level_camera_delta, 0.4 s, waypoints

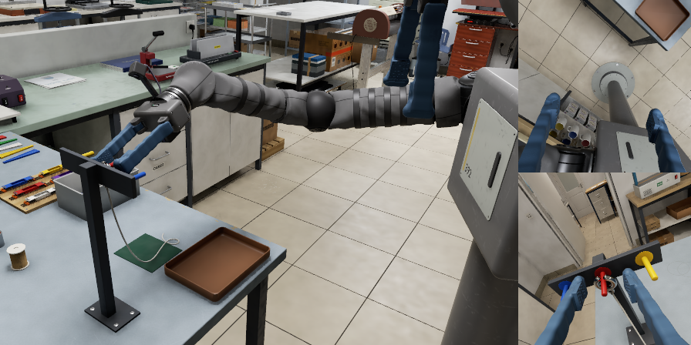R -235 329 677, -46 34 -82, -80 25 55, 53. L 197 153 562, 0 100 0, 9 0 100, 124. Camera 631, 2 44 90, 100 -4 0

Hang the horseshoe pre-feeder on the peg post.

R534471559 L500500500
